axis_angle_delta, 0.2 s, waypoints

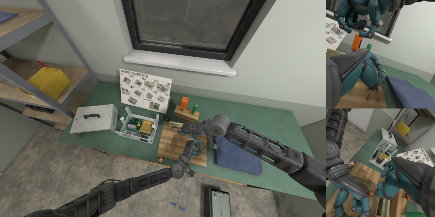R 442 -84 203, 0 -5 -100, 12 99 -5, 10, tips 18 29 107, 18 65 108, 7 43 74, -10 40 66. L 425 -193 126, 41 -82 -40, -89 -27 -37, 0, tips 18 -38 106, 20 -52 107, 7 -45 65, -10 -42 57. Base. Head 11 59. Camera 227 13 827, 51 10 -86, 20 -98 0

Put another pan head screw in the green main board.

right position: -0.2 -0.6 0.0; rotation: 0.06 -0.04 -1.00 9.5; gripper: 1.0; thumb: 0.0 0.0 0.0; index: 0.0 0.0 0.0; middle: 0.0 0.0 0.0; ring: 0.0 0.0 0.0
left position: 0.2 0.0 -0.2; rotation: -0.31 0.31 0.90 1.5; thumb: 0.0 -0.3 -0.1; index: 0.0 0.4 -0.3; middle: 0.0 0.0 0.0; ring: 0.0 0.0 0.0
base: 0.0 0.0 0.0
head: 0.1 0.0
